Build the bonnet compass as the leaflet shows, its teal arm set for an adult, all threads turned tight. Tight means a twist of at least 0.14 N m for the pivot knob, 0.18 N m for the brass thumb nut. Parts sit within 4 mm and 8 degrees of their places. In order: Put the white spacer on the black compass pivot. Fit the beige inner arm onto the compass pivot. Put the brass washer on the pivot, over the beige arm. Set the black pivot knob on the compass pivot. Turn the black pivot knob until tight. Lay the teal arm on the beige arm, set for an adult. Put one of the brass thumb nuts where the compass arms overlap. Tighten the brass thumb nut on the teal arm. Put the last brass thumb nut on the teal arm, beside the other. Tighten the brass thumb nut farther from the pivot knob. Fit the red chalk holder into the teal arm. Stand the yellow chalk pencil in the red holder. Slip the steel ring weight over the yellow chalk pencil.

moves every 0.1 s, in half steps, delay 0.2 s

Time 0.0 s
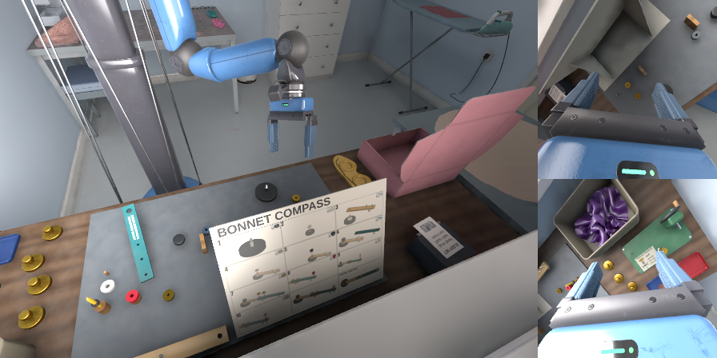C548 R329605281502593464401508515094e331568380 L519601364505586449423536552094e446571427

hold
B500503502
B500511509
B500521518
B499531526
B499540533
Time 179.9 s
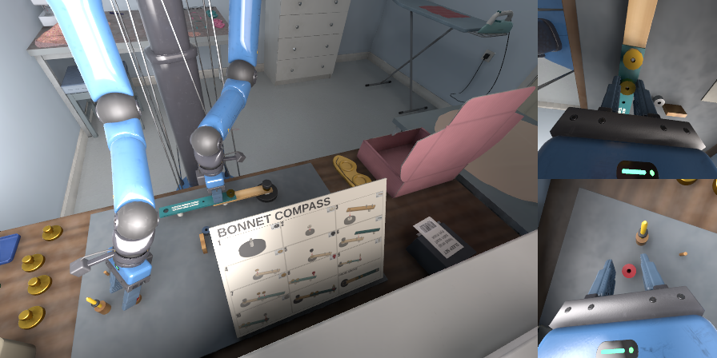C548 R421655293468587462424500564045e408590387 L465656370500600500521500402026e482592447

L498502501498618501504
L500502500500620500500
L499502498500620500500
L499502498500618500500
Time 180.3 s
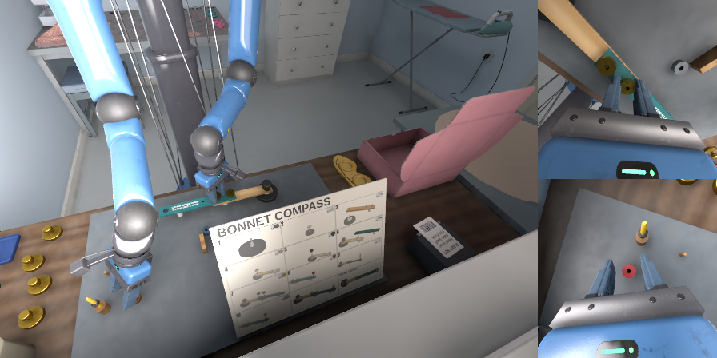C548 R421655293468587462424500564045e408590387 L465656370499600500428500431026e482592448

L500502500500610500510
L500502500500568500507
L500500500500524500500
hold
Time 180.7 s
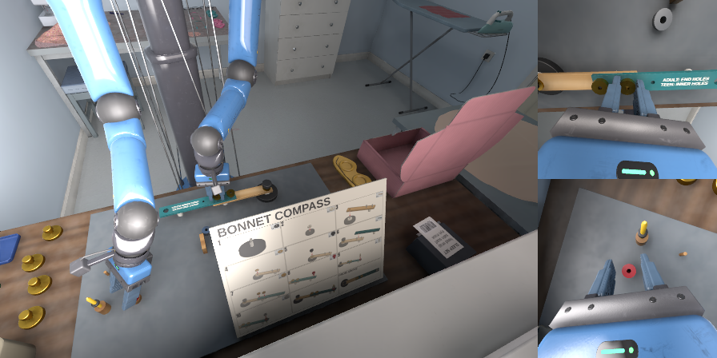C548 R421655293468587462424500564045e408590387 L465656370499600500400499494026e482592447

hold
hold
L500500500499492498500
L500498500500450500500
L498498501500406500500
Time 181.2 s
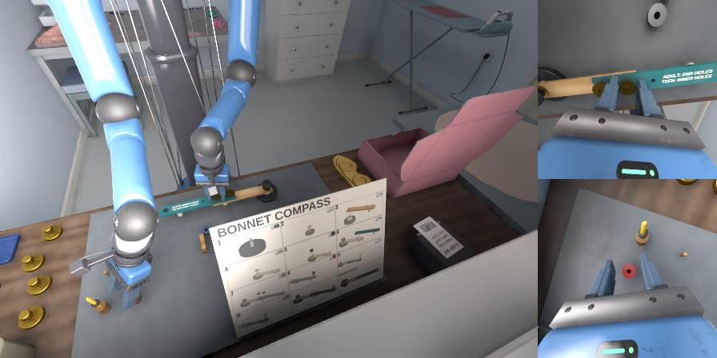C548 R421655293468587462424500564045e408590387 L465657370499600500400499499033e482592447

L500498500500386500500
L500500500500384500500
L500500500500384500500
L500500500500382500500
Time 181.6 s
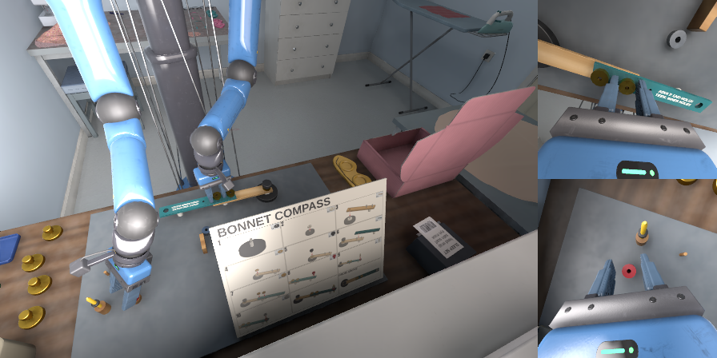C548 R421655293468587462424500564045e408590387 L465656370500600500418500443033e482592448

L500500500500382500500
L498500501501382502500
L498500501501384502500
L500500500502384499500
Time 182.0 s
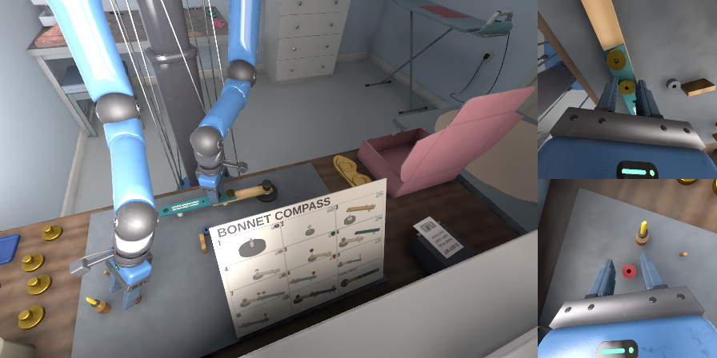C548 R421655293468587462424500564045e408590387 L465656370500600500493500400033e482592448

L500498500502382499500
L500498500500382500500
L500500500500384500500
L500500500500384500500
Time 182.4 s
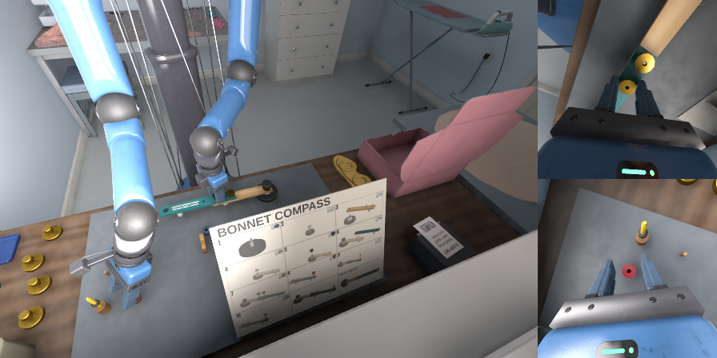C548 R421655293468587462424500564045e408590387 L465656370500600500574500432033e482592447

L500500500500382500500
L500500500500382500500
L500500500500382500500
L500498500500382500500
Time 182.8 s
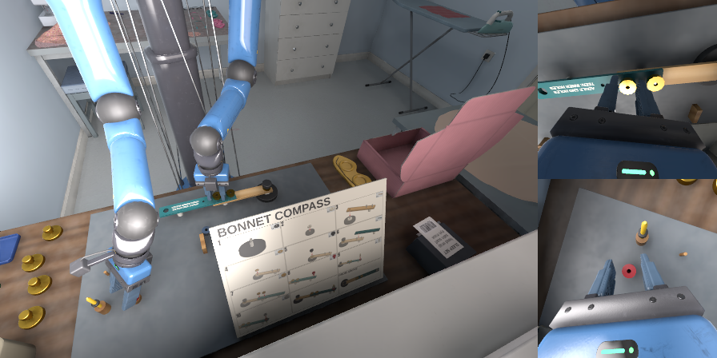C548 R421655293468587462424500564045e408590387 L465656370500600500599500515033e482592448

L500498500500384500500
L500500500500384500500
L500500500500382500500
L500500500500382500500
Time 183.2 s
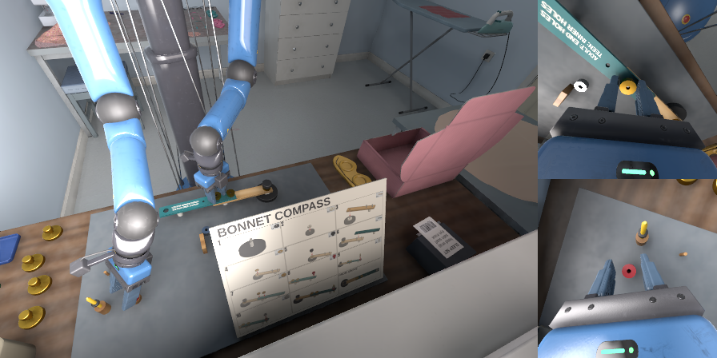C548 R421655293468587462424500564045e408590387 L465656370500600500550500586033e482592447

L500498500500384500500
L500498503500384500500
L498500501500384500500
L500500500500390500489
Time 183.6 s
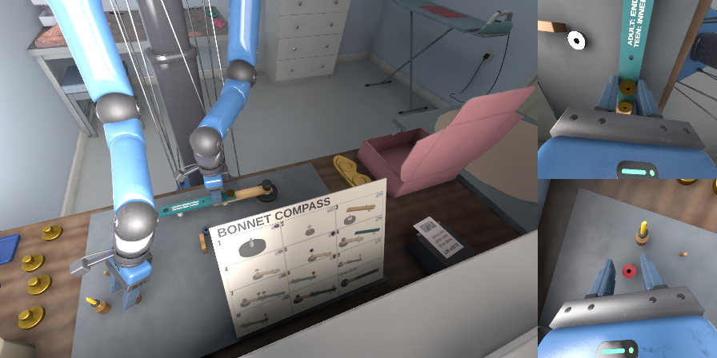C548 R421655293468587462424500564045e408590387 L465656369500600500464500593033e482592447

L500500500500432500500
L500500500500476500500
hold
L500500500
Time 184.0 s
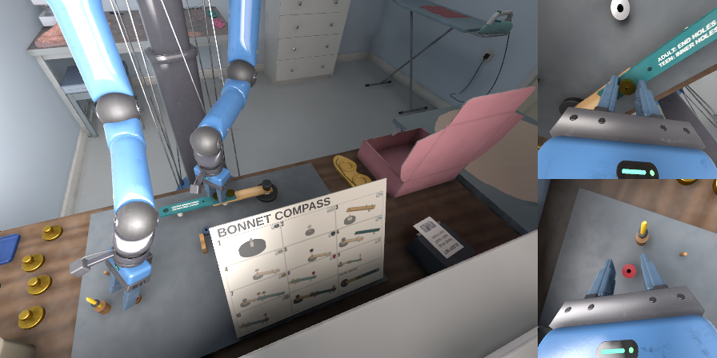C548 R421655293468587462424500564045e408590387 L465656370500600500411500545033e482592447

hold
hold
L500500500500500500492
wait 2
L500500500500550500500
L500502500500600500500
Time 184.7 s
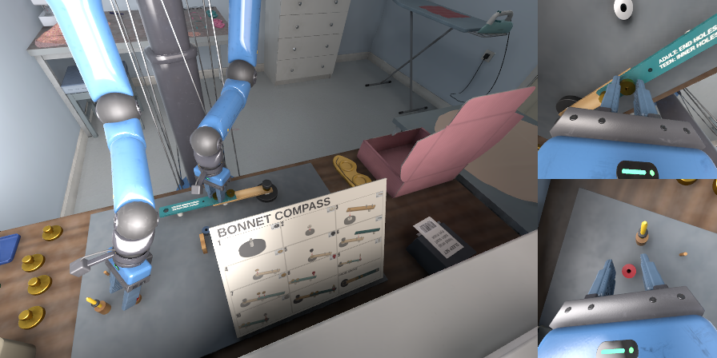C548 R421655293468587462424500564045e408590387 L465656370500600500410500543027e482592447

L500502500498616501500
L500502500498616501500
L500502500500618500500
L502502499499618498500
